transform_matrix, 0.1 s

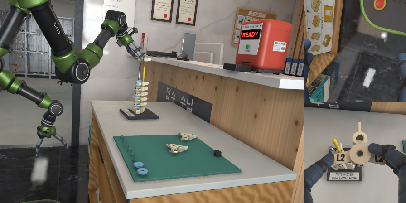R 584 158 1078, 71 0 -71, 10 -99 9, 62, tips 0 -39 145, 12 28 145, -12 51 146. L 165 227 548, 24 2 -97, -97 -7 -24, 126, tips 0 75 145, 12 -74 147, -12 -74 147. Base. Camera 172 -1076 1118, 38 90 -21, 93 -36 9
right matrix: 0.702 0.095 0.706 0.584 0.131 -0.991 0.004 0.158 0.700 0.089 -0.709 1.078; gripper: 0.062; thumb: 0.000 -0.039 0.145; index: 0.012 0.028 0.145; middle: -0.012 0.051 0.146
left matrix: 0.075 -0.967 0.243 0.165 -0.997 -0.073 0.018 0.227 0.000 -0.243 -0.970 0.548; gripper: 0.126; thumb: 0.000 0.075 0.145; index: 0.012 -0.074 0.147; middle: -0.012 -0.074 0.147
base: 0.000 0.000 0.000

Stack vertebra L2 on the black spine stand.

right matrix: 0.702 0.104 0.705 0.589 0.137 -0.991 0.010 0.182 0.699 0.090 -0.709 1.079; gripper: 0.047; thumb: 0.000 -0.012 0.139; index: 0.012 0.019 0.143; middle: -0.012 0.013 0.141
left matrix: 0.075 -0.967 0.243 0.165 -0.997 -0.072 0.019 0.227 -0.001 -0.244 -0.970 0.548
